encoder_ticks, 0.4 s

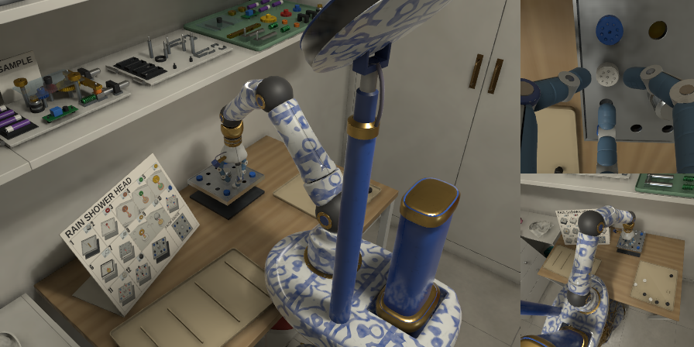R joints 5 37 -12 95 10 49 6, 542 -120 125, 0 0 -100, 89 -46 0, 34, tips 0 -25 146, 21 12 147, -22 13 147. Torso joints 578. Base. Camera -408 829 1118, 53 -61 -59, -76 -65 -2
2108,2475,1913,3127,2157,2603,2119,34,0,-25,146,21,12,147,-22,13,147,578,0,0,2048

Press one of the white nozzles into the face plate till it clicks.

2109,2478,1914,3127,2158,2599,2118,19,0,-17,146,14,8,147,-15,9,147,578,0,0,2048
